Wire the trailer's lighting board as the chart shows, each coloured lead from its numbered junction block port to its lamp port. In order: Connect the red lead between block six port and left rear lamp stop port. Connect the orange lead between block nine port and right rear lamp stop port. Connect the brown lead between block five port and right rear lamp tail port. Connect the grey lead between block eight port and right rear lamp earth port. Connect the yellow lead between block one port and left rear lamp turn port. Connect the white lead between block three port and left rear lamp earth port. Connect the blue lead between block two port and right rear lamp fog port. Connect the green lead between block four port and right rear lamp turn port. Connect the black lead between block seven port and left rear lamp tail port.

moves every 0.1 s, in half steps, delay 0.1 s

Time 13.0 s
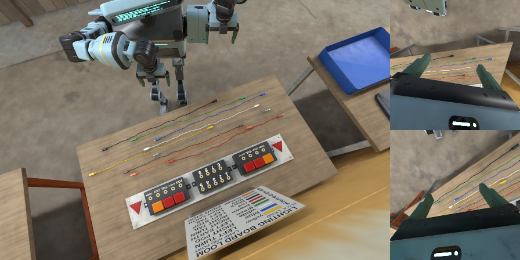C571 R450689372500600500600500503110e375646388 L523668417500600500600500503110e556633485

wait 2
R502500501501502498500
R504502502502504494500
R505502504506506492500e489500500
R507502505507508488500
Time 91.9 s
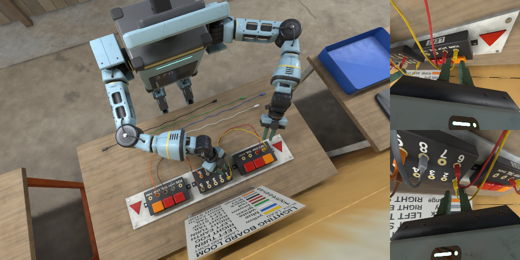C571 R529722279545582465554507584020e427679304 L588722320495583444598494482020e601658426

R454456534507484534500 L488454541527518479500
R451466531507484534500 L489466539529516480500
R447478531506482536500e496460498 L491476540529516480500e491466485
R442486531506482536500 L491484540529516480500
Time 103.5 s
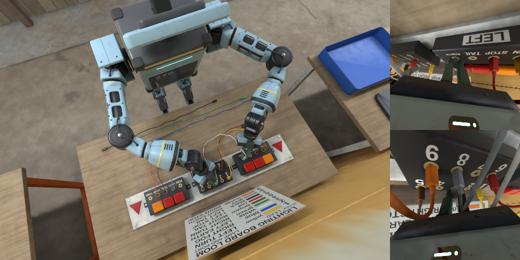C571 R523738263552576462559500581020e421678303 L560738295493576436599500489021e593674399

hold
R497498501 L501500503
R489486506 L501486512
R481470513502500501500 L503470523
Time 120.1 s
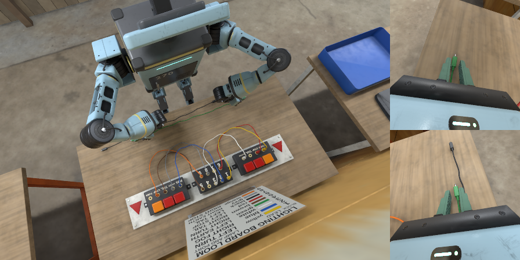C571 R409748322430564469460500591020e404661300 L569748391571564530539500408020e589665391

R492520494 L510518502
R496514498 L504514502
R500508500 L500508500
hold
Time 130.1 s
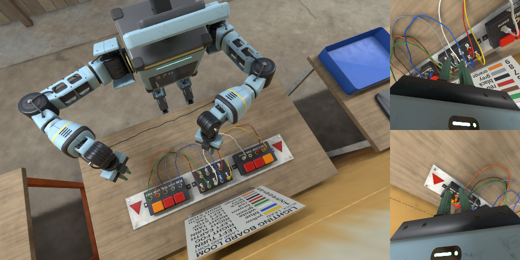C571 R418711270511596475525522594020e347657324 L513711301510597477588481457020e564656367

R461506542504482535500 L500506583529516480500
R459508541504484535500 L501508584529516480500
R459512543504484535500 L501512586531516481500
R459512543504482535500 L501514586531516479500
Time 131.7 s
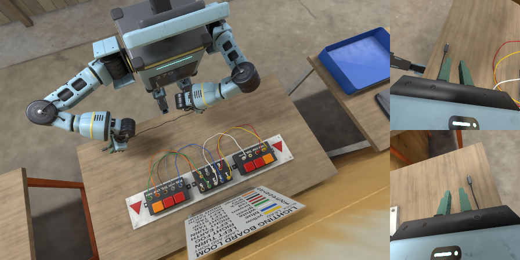C571 R384736304435568467457504590020e350665320 L515736374565569532547497412020e544658357

R482528525500494509500 L499528530509504495500
R490514517500498504500 L499516517505502498500
hold
hold
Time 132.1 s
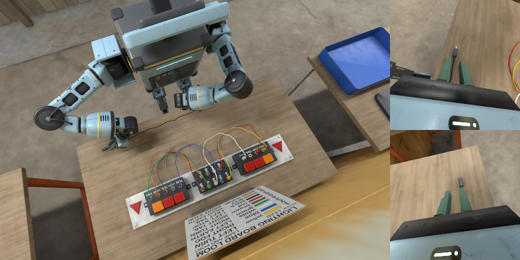C571 R380742308432564465454501589020e351668319 L515742380569564534544500410020e541663356

R497502501 L503500499
R487506501e482512516 L511504505
R473512501e470516528 L522510510500502500500
R461518500502500501500e460518539 L533518515
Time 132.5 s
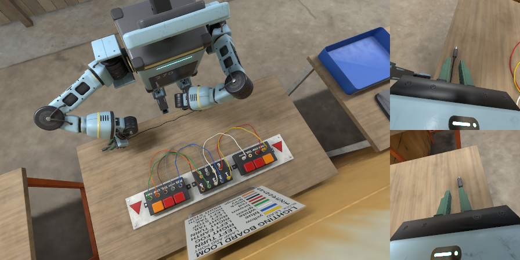C571 R378743308432564465455500589020e348670322 L517743381569564534544501410020e543663356

R456522495e458520545 L541522516
R461526493e468518536 L537526515498502499500
R470526493500502500500e480514524 L529524513
R483522494e491510511 L518522508
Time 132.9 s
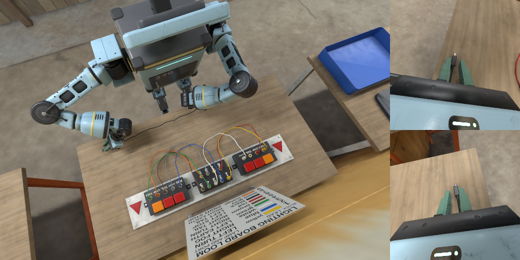C571 R370748307431564466455500589020e341674330 L524748384569564533543500410020e548665358

R491518496e496508505 L509518504
R498512499e500506500 L502512501
R500508500e500506500 L500508500
hold
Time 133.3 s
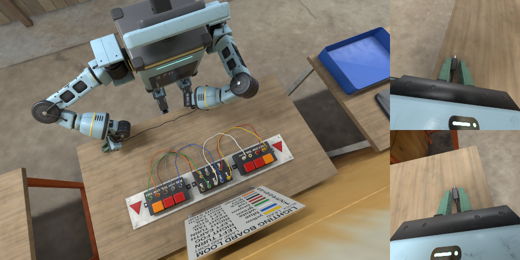C571 R368751306431564466456500590020e340675331 L526751385569564533543499410020e548667358

hold
R500508500503498499480 L499506497499500502480
hold
hold
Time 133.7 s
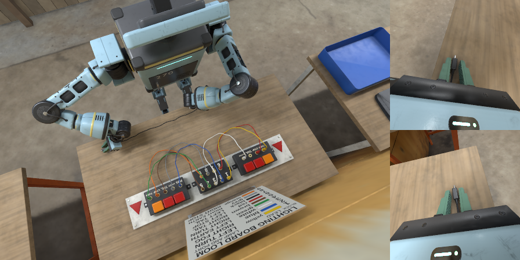C571 R368751306431564465455501589013e340676330 L526751386569564533543501410012e548667358

hold
R497506503 L502502495
R499492502504502495500 L502490490495500502500
R503474497504502491500 L505472485493500506500
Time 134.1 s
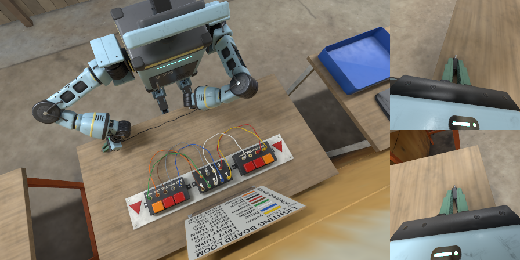C571 R368751306432564465455500589011e339675332 L526751385569564533543500410011e549666358

R516454485501500487500 L507452479492500507500
R531444479500500485500 L513444475489500510500
R559442472499500482500 L529444465486500511500e550428536
R587446469496500480500 L542448455482500510500
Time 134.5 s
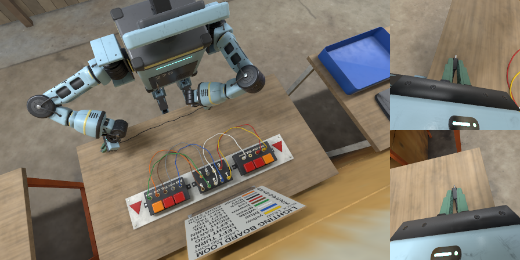C571 R373740303439571467456504590011e338672334 L529740380564571528543496410011e557653364

R600452473493500481500 L551454451481500509500
R605458482494502480500e559478437 L557458451481500509500
R607460491494502480500e563474439 L560460450481500507500
R608460499492500479500 L560462450480500506500
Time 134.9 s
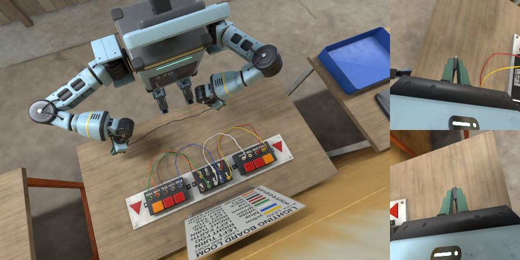C571 R395730298450578463457514589011e350668320 L541730369559579517544486411011e571641377

R608464503492500479500 L560464450477500507500
R608468503492500479500e575472451 L556466453477500507500
R612470500491500476500e583458457 L551470455477500507500
R613472498491500476500e585450464 L548474458476500509500
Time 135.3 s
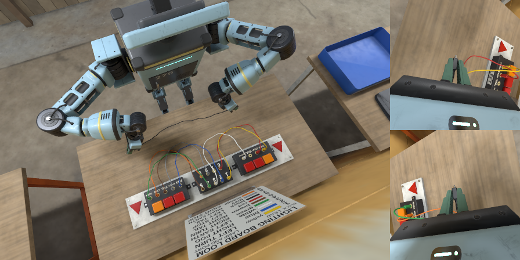C571 R419722298463583458461527588011e367661309 L553723359554584504546474415011e582636392

R612474500492500474500e581460471 L542474462476500509500e542508558
R613478503492500474500e580478475 L538478465474500508500e546524558
R614482505491502472500e578490478 L535482467474500510500
R614482510489502471500 L529482469471500511500
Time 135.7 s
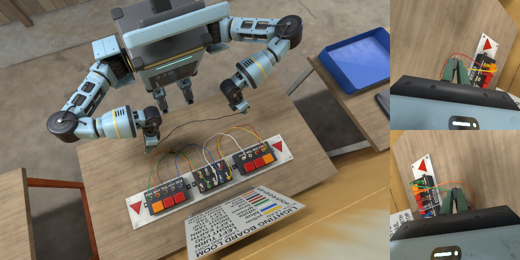C571 R445717299479586453468539586011e385655303 L563718350548587488548462421011e591640405

R615486513490500469500 L524484471471500511500
R615488513491500467500 L519488472470498513500
R612492509492502465500 L515492467468498516500
R608492503492504464500e556506497 L514492465468498518500
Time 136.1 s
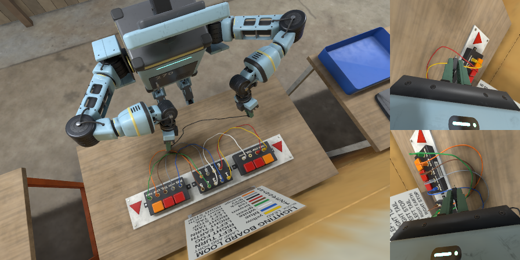C571 R470714302499585447480552583011e402656301 L568714344540586469553450432011e596644416

R598494496495506463500 L512492459469496521500
R588494489498506462500 L507492455470494522500
R574498481499506462500e515540496 L504498453473492525500
R566496475501508463500 L501496450475492526500
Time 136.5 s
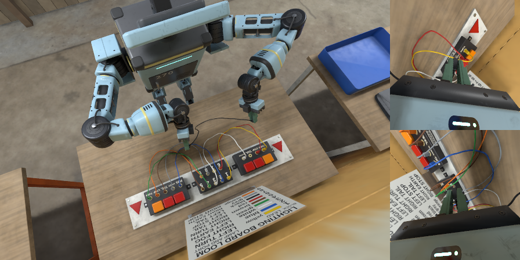C571 R491712301520581444500557582011e410661301 L570713334528582450564445446011e599649422

R556498473506510463500 L499498449477490527500
R551498470506512463500 L497496448479490528500
R543502467508514464500 L495498447481488528500e499512487
R540502465511516466500 L496502446482486529500e500510485
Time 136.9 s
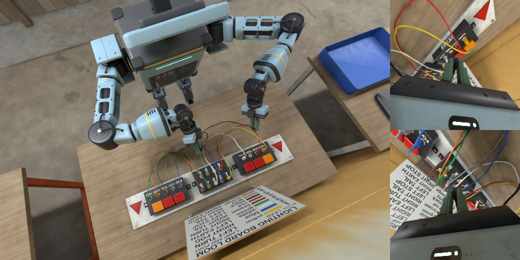C571 R504712295537575445522550584011e411668300 L570712323516577439579453461011e599653421

R539504463514516469500 L496504446484486530500e498514479
R538508465514516469500 L497506448486486531500e497518477
R539512467518516471500 L499510449490484531500
R536522468520516474500 L498520451494484532500
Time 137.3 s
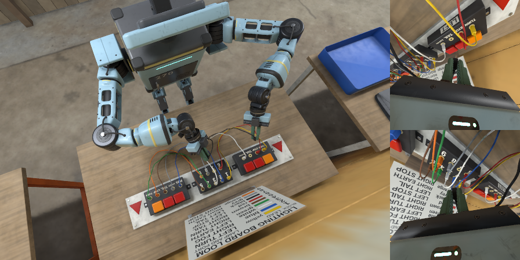C571 R513713288547571448543533584011e412676301 L569714311506573432592469475011e599657415

R533528467525516478500 L501528454501486531500
R525542470530516483500 L503542460506488529500
R518552475527514488500e510528507 L503552469508488526500
R513556482520510494500 L505556478508492521500
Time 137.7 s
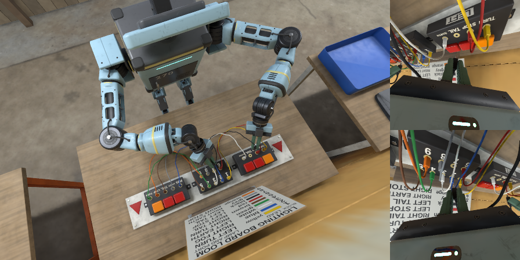C571 R520721281552574457557508582011e415683302 L569722301496574433599492486011e597661407

R507546490512504497500 L503548488506496511500
R501536498 L501536498
R500518500 L500518500
hold
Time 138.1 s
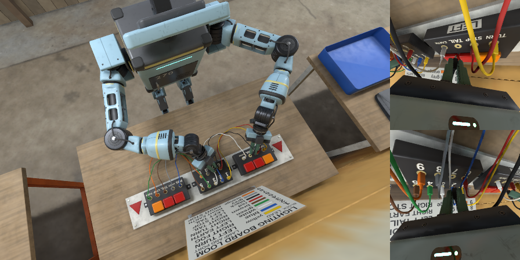C571 R521730279552576462559500581011e415687303 L569731299493576436599500489011e596665404

hold
hold
R500510500 L501508503
R500518500 L501518503
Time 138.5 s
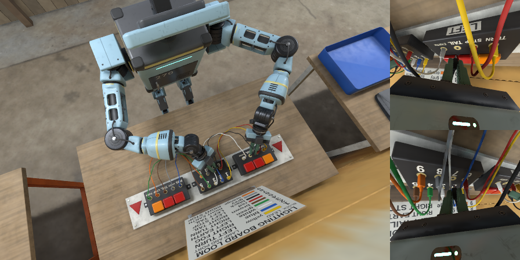C571 R521731279552576462559500581011e415687303 L569732299493576436599500488011e596665404

R500520500 L502522501e499504497
R500516500 L500518500
R498514499 L500514500
R498516499 L500516500
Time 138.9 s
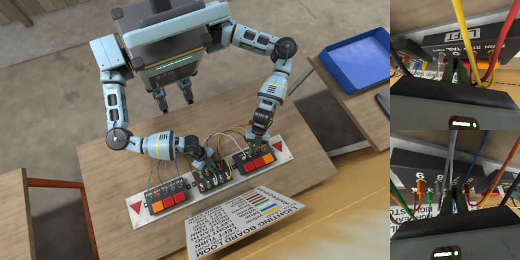C571 R521735279552576462559500581011e415689304 L570736299493576436599500489011e596667404

R500520500 L500520500
R499528502 L502526501
R497534501 L502532501
R497538501 L502536501
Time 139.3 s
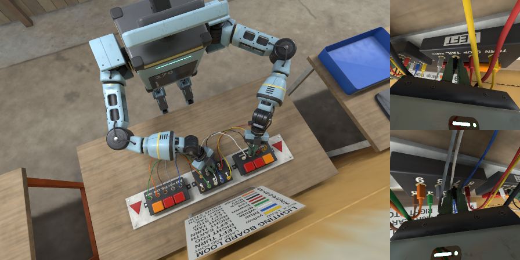C571 R521737279554574460559501581011e415691304 L569738299493575434599499488011e596669404

L502534501
L502526501
R499518502 L502518501
R499510502 L502510501
R499502502e503488497 L502502501
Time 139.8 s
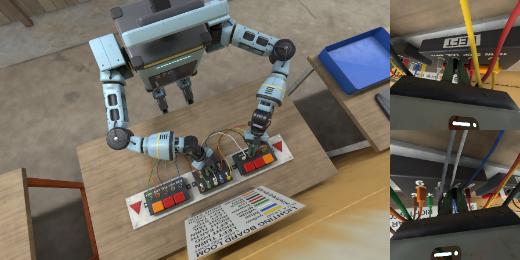C571 R521738279554574460559500581011e415692304 L570739299493575434599500488011e596669404

R497498501e502486496 L502498501
R497496501 L500496500
hold
hold
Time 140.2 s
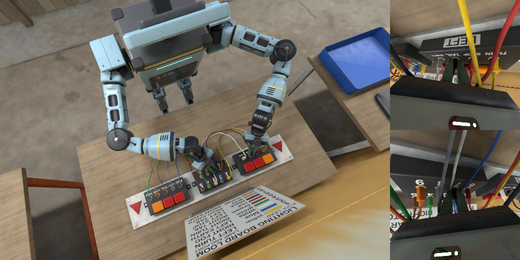C571 R521738279553576462559500581011e416691304 L570739299493576436599500488011e596669403

R499500502500500500500
hold
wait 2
R499500502500500500510 L501496503500500500510
R499500502500500500509 L501496503500500500509
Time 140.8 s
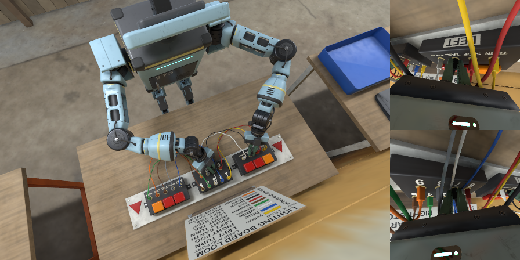C571 R521738279553576461559500581011e416690304 L570739299493577436599500488011e595668403

hold
hold
R497498501 L500502500
R490486507 L500496504
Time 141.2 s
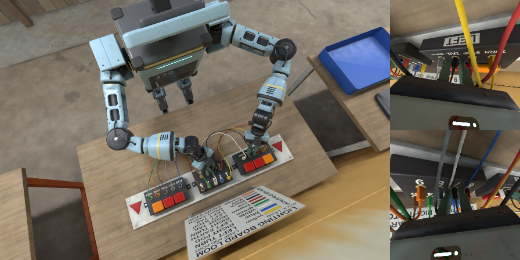C571 R521738279553576461559500581020e415690304 L570738299493577436599500488020e596668404

R481472513 L501488512
R473458521 L501480518
R468444527 L502472525
R470428532 L502466529
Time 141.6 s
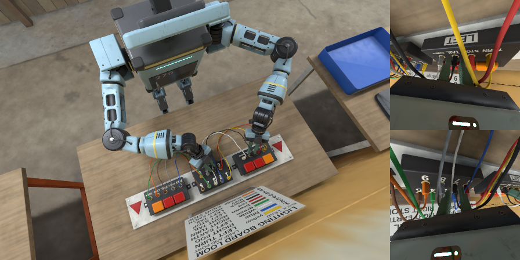C571 R516730282553576461559501581020e409687302 L570735302493576436599500489020e597666408

R467418533e474456490 L502462529
R460418526e467452491 L498458528
R445430515 L497456525
R425450501 L496454523
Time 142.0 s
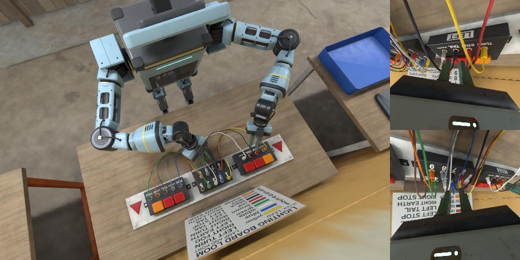C571 R508713289553575461559501581020e401678301 L570726309493576436599500489020e599663415

R408468489 L494454519
R402478484 L492452518
R403484482 L495454520e503478523
R403490480 L500456524499500502500
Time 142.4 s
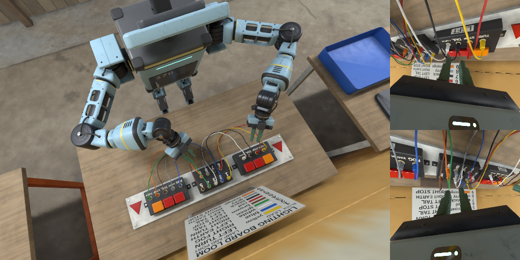C571 R488706286553576461559501581020e380675304 L569715313493576436599500489020e600659420

R402492478 L504460530
R402496478e406486543 L508468536500500500500
R402494478 L513472539
R401494477 L518480543
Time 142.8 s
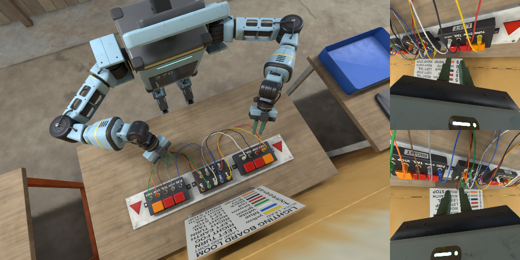C571 R466704281552576461559501581020e359673314 L570707320493576436599500489020e601658429

R401496477 L521486545
R402496478501502498500 L521492545
R406496479 L522492543
R419496481500500500500 L518492537
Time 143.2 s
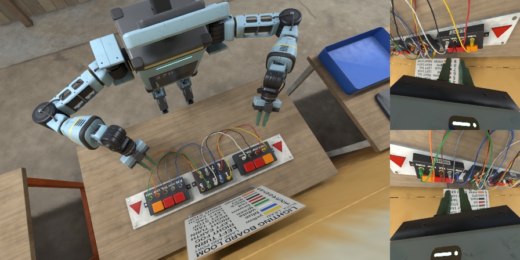C571 R444703276553576461559500581020e343671327 L575704330493576436599500489020e602660441

R434498486 L515496529
R453498487 L511498520
R471498491 L507498514
L504500506
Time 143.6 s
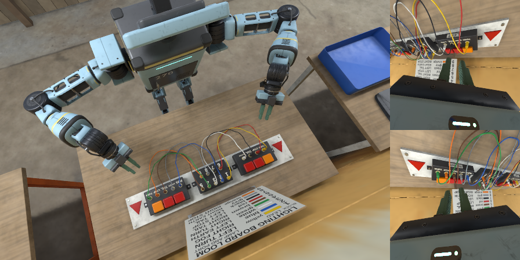C571 R431702273552576461559500581020e337669335 L578702336493576436599500489020e601661447

R498500499
hold
hold
hold
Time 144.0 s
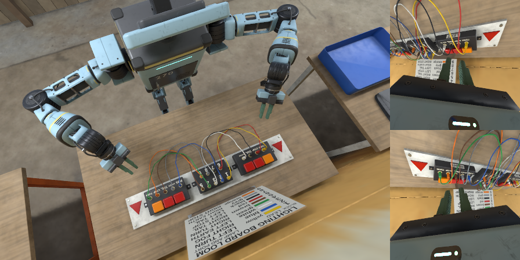C571 R431702273552576461559500581020e337669335 L578702337493576436599500489020e601661447

hold
hold
hold
hold
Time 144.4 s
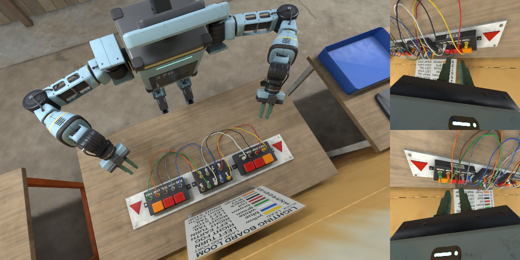C571 R431702273552576461559500581020e337669335 L578702337493576436599500489020e601661447

hold
hold
hold
hold
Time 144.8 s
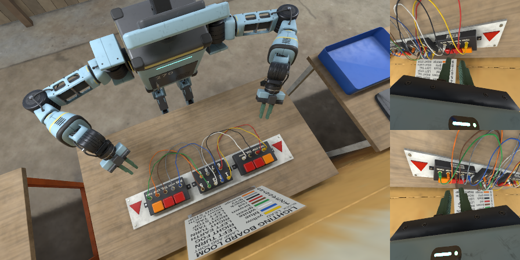C571 R431702273552576461559500581020e337669335 L578702337493576436599500489020e601661447

done
